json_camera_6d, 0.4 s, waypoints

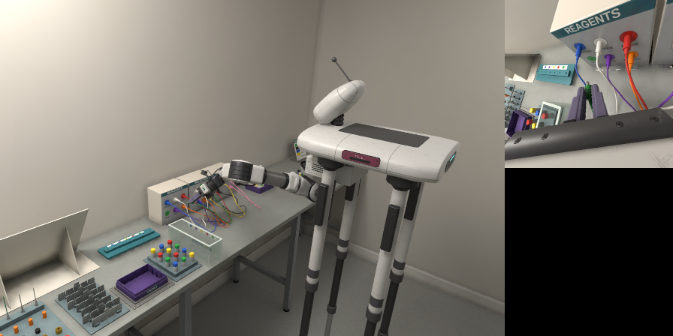R -308 167 1829, -79 59 16, 22 4 97, 12. Base. Camera 966, 6 -93 -35
{"arm": {"position": [-0.308, 0.167, 1.829], "rotation": [-0.572, -0.805, 0.160, 0.223, 0.035, 0.974], "gripper": 0.012}, "base": [0.000, 0.000, 0.000]}

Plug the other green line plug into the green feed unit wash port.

{"arm": {"position": [-0.376, 0.190, 1.843], "rotation": [-0.337, -0.858, 0.388, 0.533, 0.166, 0.830], "gripper": 0.000}, "base": [0.000, 0.000, 0.000]}
